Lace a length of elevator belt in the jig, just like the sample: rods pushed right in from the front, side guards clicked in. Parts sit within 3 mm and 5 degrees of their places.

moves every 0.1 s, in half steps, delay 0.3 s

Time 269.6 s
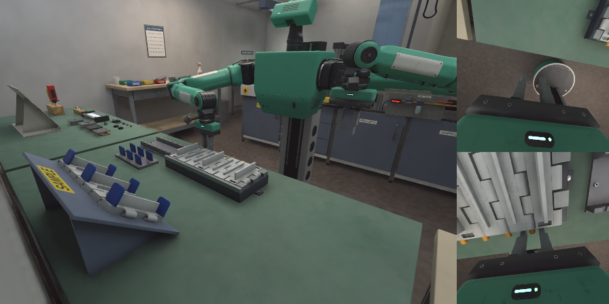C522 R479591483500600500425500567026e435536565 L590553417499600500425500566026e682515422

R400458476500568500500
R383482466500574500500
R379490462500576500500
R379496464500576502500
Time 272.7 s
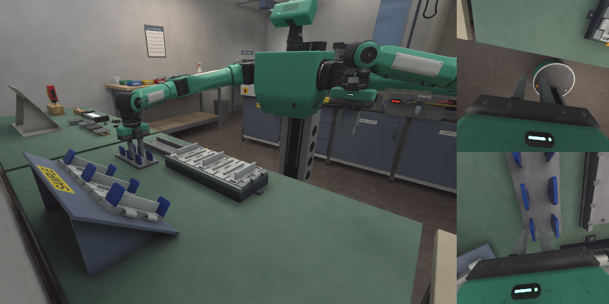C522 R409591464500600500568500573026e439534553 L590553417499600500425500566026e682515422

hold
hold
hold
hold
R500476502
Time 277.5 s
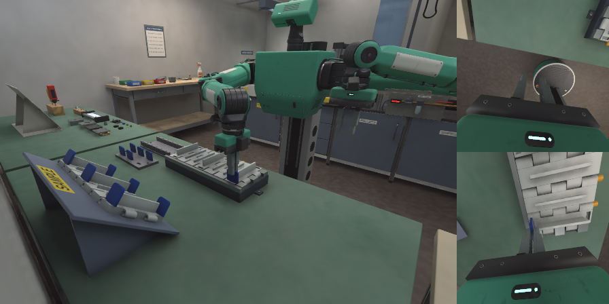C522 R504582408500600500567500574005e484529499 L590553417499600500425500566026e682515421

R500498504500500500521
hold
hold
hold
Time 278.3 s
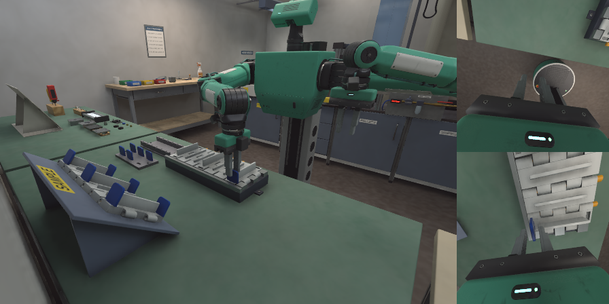C522 R504582408500600500567500574026e484529500 L590553417499600500425500566026e682515421

R435448543498500500500
R409462558
R399480564
R397492566e429512561
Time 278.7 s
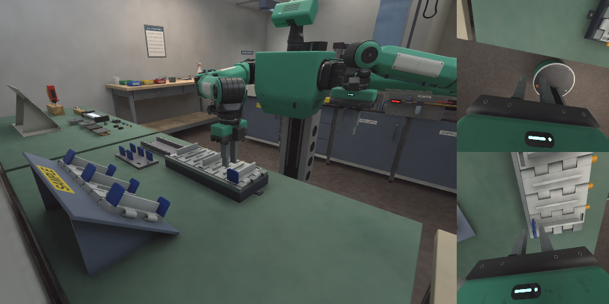C522 R497572413500600499567501574026e476524504 L590553417499600500425500566026e682515421

R397496568
R399498566
R397498566
R399500566
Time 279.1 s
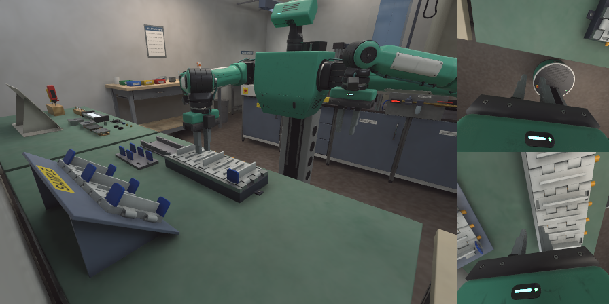C522 R478569425500600499567501574026e462525515 L590553417499600500425500566026e682515421

R397500566
R397500566
R397498564
R397498564
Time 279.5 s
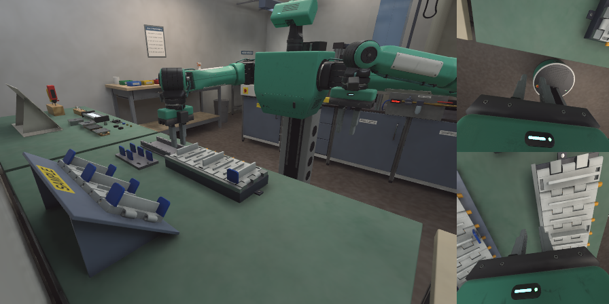C522 R452569441500600499567501574026e447525534 L590553417499600500425500566026e682515422

R397498566
R397500568
R399502566
R397508566
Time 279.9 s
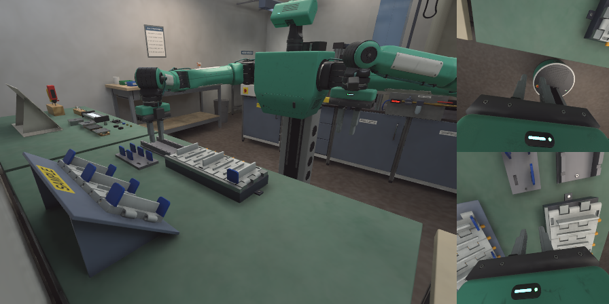C522 R429569455500600499567501574026e439525548 L590553417499600500425500566026e682515422

R401516562
R411536558
R423554551
R453554531
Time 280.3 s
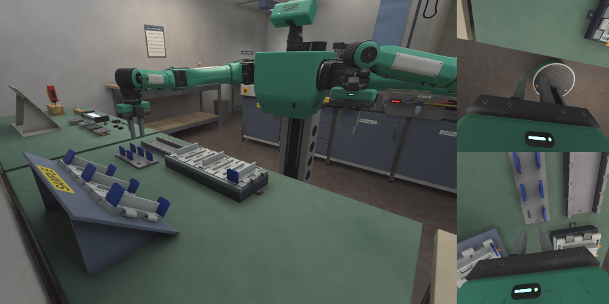C522 R407572469501600499567501574026e436525558 L590553417499600500425500566026e682515422

R482544514
R498526504
R502512500
hold
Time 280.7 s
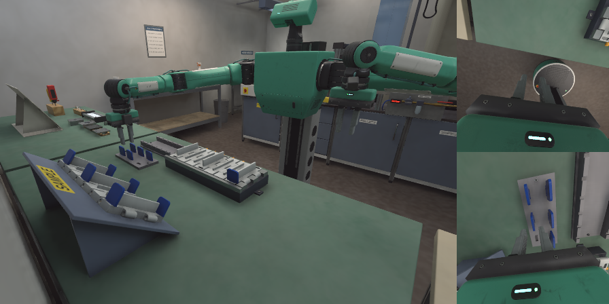C522 R396583476501600499567500574026e435529561 L590553417500600500425500566026e682515422

R502500502
hold
hold
R502512502502500500500
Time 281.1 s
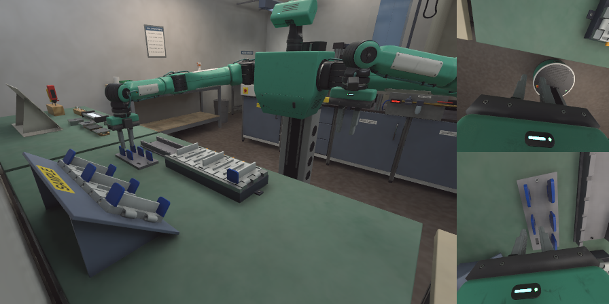C522 R396585476500600499567501574026e435530561 L590553417499600500425500566026e682515422

R502526504
R502532504
R500528504
R502516502
R502504502
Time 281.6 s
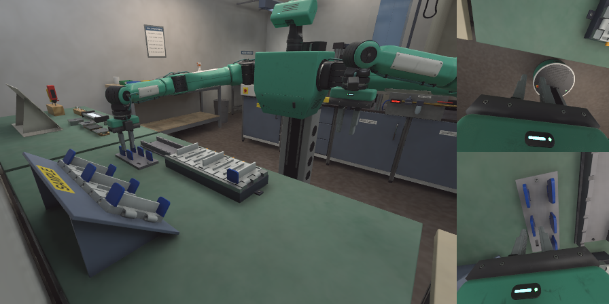C522 R396589476500600500567500574026e436532561 L590553417499600500425500566026e682515422

hold
R500498502500502500474
hold
R502498502500500500500
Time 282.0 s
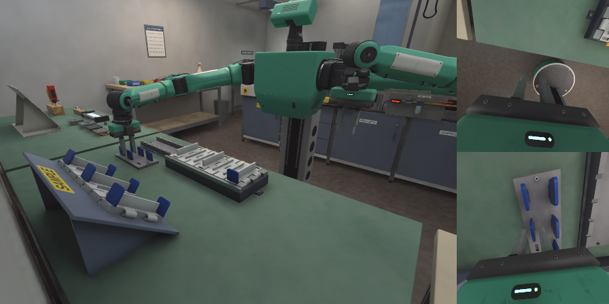C522 R396592476500600500567500574026e436533560 L590553417499600500425500566026e682515422

hold
hold
hold
R500478502
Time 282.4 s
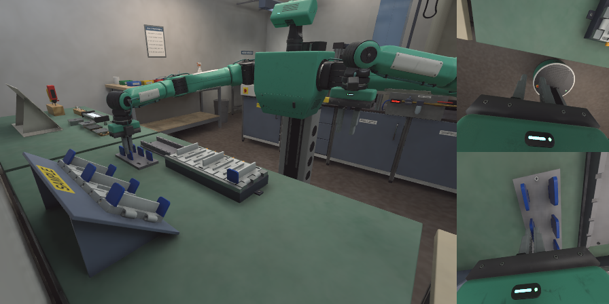C522 R396592476500600500568500574005e436533560 L590553417499600500425500566026e682515422

R502454502
R508422500
R518398494
R548404477
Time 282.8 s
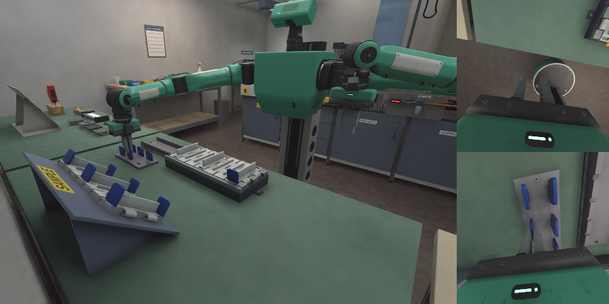C522 R396587476500600500568500574005e436531561 L590553417500600500425500566026e682515422

R579428459
R599456450
R605476448
R609488446
